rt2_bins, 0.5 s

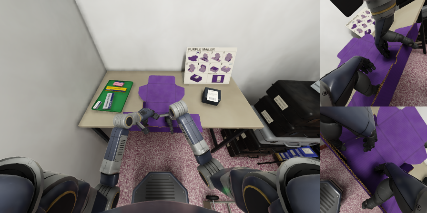R 432 -60 836, -31 -8 -95, 92 23 -32, 96, tips 15 -11 123, 21 106 124, 4 108 125, -13 106 122, -28 103 103. L 458 64 858, 13 -11 -99, -79 58 -17, 49, tips 16 -15 124, 21 -80 125, 4 -80 126, -12 -80 122, -28 -82 110. Base. Head 0 52. Camera 104 0 1459, 62 0 -79, 0 -100 0

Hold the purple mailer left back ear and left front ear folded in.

0 128 128 128 128 128 128 0 128 128 128 128 128 128 128 127 127 128 128 128 128 128 128 166 167 165 153 167 181 79 127 134 128 128 121 128 128 122 128 128 123 128 129 122 127 128 128 128 128 128
